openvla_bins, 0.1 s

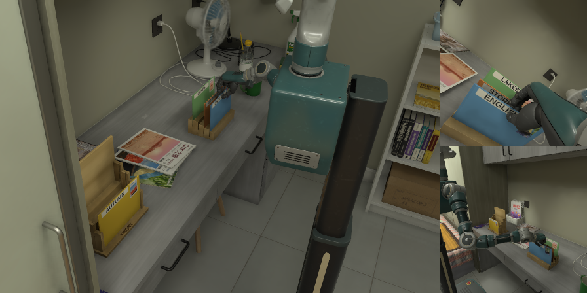R 8 -211 1845, -39 65 65, -82 -56 7, 0, tips 15 38 124, 24 53 125, 7 54 125, -10 40 61, -21 39 55. Base. Camera 1808, 6 -81 -58

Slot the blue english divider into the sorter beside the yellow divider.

129 119 121 125 133 122 0 128 128 128 128 128 128 128 128 128 128 128 128 128 128 127 128 128 128
